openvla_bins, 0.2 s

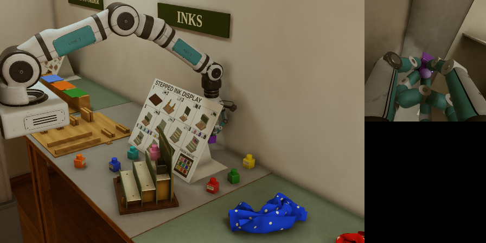R 118 36 1647, 2 92 40, -100 4 -3, 24, tips 0 -25 146, 17 -5 149, -13 -17 94, -8 12 147, -15 -5 147. Base. Camera 1617, 0 -92 -38

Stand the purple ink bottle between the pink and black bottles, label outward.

125 102 116 128 129 128 15 128 128 128 128 128 128 128 128 128 128 128 128 128 128 128 128 128 128
